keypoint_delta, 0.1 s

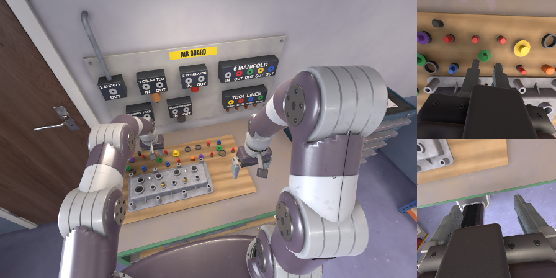R 142 598 361, 0 100 0, 97 0 23, 94. L -244 756 557, -1 98 18, 100 -1 9, 27. Base. Camera 849, 0 76 65, 100 0 0

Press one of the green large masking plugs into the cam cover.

R500500500 L496523505500499505500498507 B500500500
